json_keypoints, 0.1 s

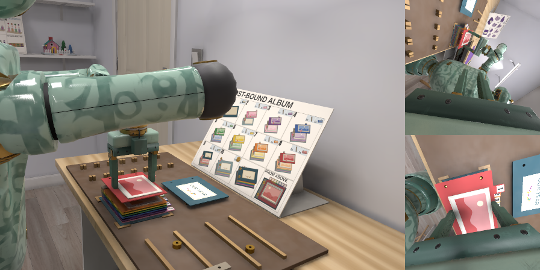R 400 -5 77, 0 0 -100, 100 0 0, 83. L 422 321 220, -20 -95 -25, 19 -28 94, 22. Camera 111 -741 401, 53 81 -25, 84 -54 5
{"right": {"points": [399.7, -4.9, 197.4, 348.7, -5.4, 77.2, 451.5, -4.9, 77.6]}, "left": {"points": [445.9, 434.9, 249.6, 426.1, 315.1, 240.0, 418.0, 327.1, 200.3]}}

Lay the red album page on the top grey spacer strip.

{"right": {"points": [399.2, -6.0, 192.0, 353.2, -6.1, 71.8, 446.1, -5.6, 72.1]}, "left": {"points": [445.8, 434.1, 250.0, 426.0, 314.2, 240.5, 417.8, 326.3, 200.4]}}
